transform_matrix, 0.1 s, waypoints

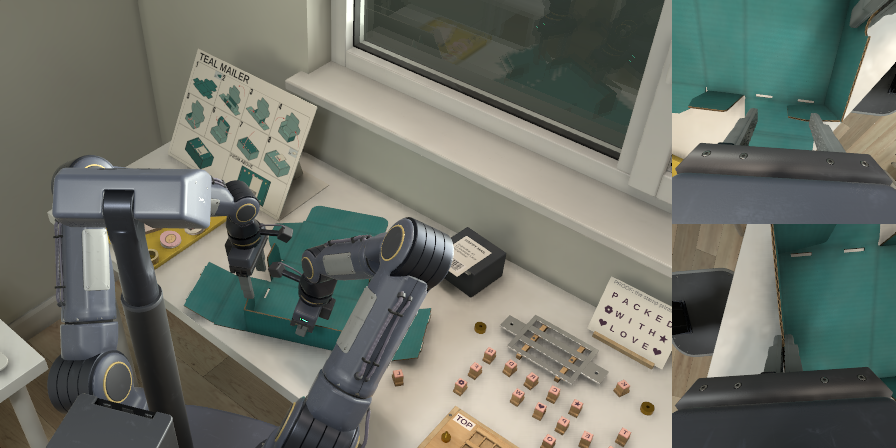R 412 -59 54, 5 24 -97, 100 0 5, 3. L 490 73 86, 4 -7 -100, -100 -3 -4, 71. Base. Camera -648 -436 1343, 72 21 -66, 28 -96 0
right matrix: -0.009 0.999 0.051 0.412 0.970 -0.004 0.241 -0.059 0.241 0.051 -0.969 0.054; gripper: 0.003
left matrix: 0.023 -0.999 0.045 0.490 -0.997 -0.026 -0.067 0.073 0.068 -0.043 -0.997 0.086; gripper: 0.071
base: 0.000 0.000 0.000

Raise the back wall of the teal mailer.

right matrix: -0.006 0.999 0.051 0.412 0.971 -0.006 0.241 -0.059 0.241 0.051 -0.969 0.047; gripper: 0.000
left matrix: 0.025 -0.998 0.052 0.500 -0.998 -0.028 -0.064 0.072 0.065 -0.050 -0.997 0.101; gripper: 0.084
